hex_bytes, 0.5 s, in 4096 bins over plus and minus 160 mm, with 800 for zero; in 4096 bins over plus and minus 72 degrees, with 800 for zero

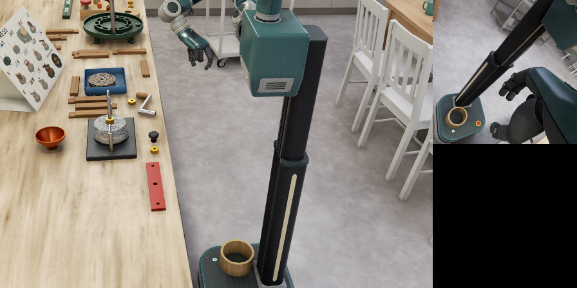R -10 832 1674, 12 99 -6, 85 -13 -52, 45, tips 15 17 124, 24 76 125, 6 77 125, -10 40 66, -21 39 60. Base. Camera 1959, 3 58 81, 100 -6 0

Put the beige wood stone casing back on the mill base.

807AC7CA27507F3828880800800800800800800800800800800800800800800800800800800
